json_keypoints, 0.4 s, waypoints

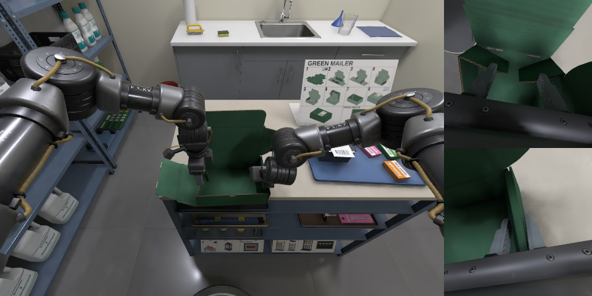R 533 -144 913, 50 6 -87, 4 -100 -4, 24. L 514 74 961, 3 -1 -100, 100 0 3, 67. Base. Head 0 48. Camera 126 -1 1522, 67 0 -74, 0 -100 0
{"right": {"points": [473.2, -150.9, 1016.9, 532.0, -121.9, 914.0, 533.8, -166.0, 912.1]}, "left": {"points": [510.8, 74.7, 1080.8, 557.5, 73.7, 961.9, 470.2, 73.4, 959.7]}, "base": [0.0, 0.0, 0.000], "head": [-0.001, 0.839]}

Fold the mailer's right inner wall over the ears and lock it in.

{"right": {"points": [476.5, -165.8, 1015.1, 535.7, -139.7, 912.9, 536.8, -168.7, 910.3]}, "left": {"points": [511.4, 76.0, 1070.3, 557.8, 75.7, 951.0, 468.8, 75.7, 949.6]}, "base": [0.0, 0.0, 0.001]}
